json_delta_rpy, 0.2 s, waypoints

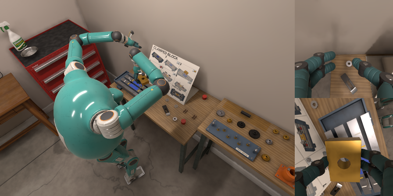R 406 104 170, 9 -1 -100, -98 18 -9, 50, tips 0 -33 145, 12 34 147, -12 34 147. L 559 395 226, 69 8 -72, 12 -99 0, 30, tips 0 24 145, 12 -23 146, -12 -23 146. Base. Camera 5 -710 1066, 28 56 -78, 82 -56 -11

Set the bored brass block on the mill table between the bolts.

{"right": {"position": {"x": -20.4, "y": 48.0, "z": 8.0}, "rotation": {"roll": 0.1, "pitch": -0.5, "yaw": 7.5}, "grip": 0.28, "thumb": {"thumb_x": 0.0, "thumb_y": 35.0, "thumb_z": -12.9}, "index": {"index_x": 0.0, "index_y": -29.0, "index_z": -9.0}, "middle": {"middle_x": 0.0, "middle_y": -29.4, "middle_z": -8.5}}, "left": {"position": {"x": -0.3, "y": 0.1, "z": 1.0}, "rotation": {"roll": 0.0, "pitch": -0.1, "yaw": 0.0}, "thumb": {"thumb_x": 0.0, "thumb_y": 0.0, "thumb_z": 0.1}, "index": {"index_x": 0.0, "index_y": -0.1, "index_z": -0.1}, "middle": {"middle_x": 0.0, "middle_y": -0.1, "middle_z": -0.1}}, "base": {"forward": 0.0, "left": -0.1, "turn_left": 0.0}}
